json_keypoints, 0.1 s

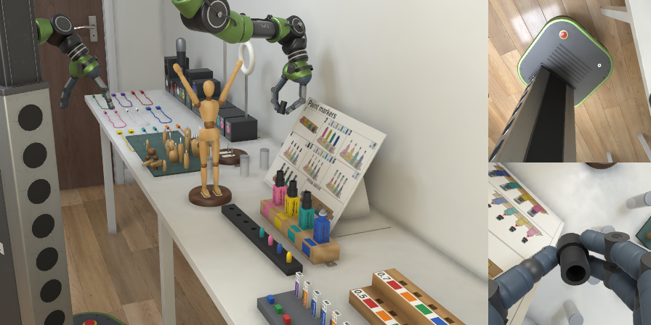R 612 -311 242, -39 13 -91, -31 91 27, 15, tips 0 -16 145, 12 17 147, -12 16 146. L 236 162 243, 0 0 -100, 57 -82 0, 126, tips 0 75 145, 12 -74 147, -12 -74 147. Base. Camera -806 -1351 697, 72 61 -34, 65 -76 1
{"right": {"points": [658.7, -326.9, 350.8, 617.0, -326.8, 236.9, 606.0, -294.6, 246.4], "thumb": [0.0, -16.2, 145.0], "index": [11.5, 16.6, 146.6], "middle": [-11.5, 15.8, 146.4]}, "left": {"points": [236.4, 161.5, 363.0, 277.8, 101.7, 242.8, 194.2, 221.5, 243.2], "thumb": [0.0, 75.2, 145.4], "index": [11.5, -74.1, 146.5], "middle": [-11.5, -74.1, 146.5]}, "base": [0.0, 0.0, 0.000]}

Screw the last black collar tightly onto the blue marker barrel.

{"right": {"points": [658.7, -328.7, 350.2, 614.7, -321.7, 238.3, 608.3, -303.0, 243.9], "thumb": [0.0, -2.5, 140.0], "index": [11.5, 5.6, 142.6], "middle": [-11.5, 5.8, 142.6]}, "left": {"points": [236.4, 159.7, 363.3, 277.8, 100.1, 243.0, 194.3, 219.9, 243.6]}, "base": [-27.0, -54.6, -0.034]}
